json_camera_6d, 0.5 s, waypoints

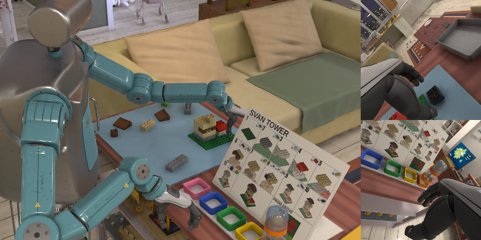R -8 282 1317, 0 87 50, 100 -4 7, 57, tips 15 10 124, 21 83 125, 4 83 125. L 222 48 1889, -1 87 50, -83 27 -48, 60, tips 15 -9 124, 21 -84 125, 4 -85 125. Base. Camera 1852, 1 -87 -50
{"right": {"position": [-0.008, 0.282, 1.317], "rotation": [-0.081, -0.498, 0.864, 0.997, -0.036, 0.073], "gripper": 0.057, "thumb": [0.015, 0.010, 0.124], "index": [0.021, 0.083, 0.125], "middle": [0.004, 0.083, 0.125]}, "left": {"position": [0.222, 0.048, 1.889], "rotation": [0.551, 0.422, -0.720, -0.835, 0.271, -0.480], "gripper": 0.060, "thumb": [0.015, -0.009, 0.124], "index": [0.021, -0.084, 0.125], "middle": [0.004, -0.085, 0.125]}, "base": [0.000, 0.000, 0.000]}

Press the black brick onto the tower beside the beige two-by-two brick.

{"right": {"position": [-0.009, 0.282, 1.317], "rotation": [-0.081, -0.498, 0.863, 0.997, -0.036, 0.073], "gripper": 0.057, "thumb": [0.015, 0.010, 0.124], "index": [0.021, 0.083, 0.125], "middle": [0.004, 0.083, 0.125]}, "left": {"position": [0.228, 0.058, 1.893], "rotation": [0.551, 0.420, -0.721, -0.835, 0.276, -0.477], "gripper": 0.059, "thumb": [0.015, -0.011, 0.124], "index": [0.021, -0.083, 0.125], "middle": [0.004, -0.083, 0.125]}, "base": [0.000, 0.000, 0.000]}
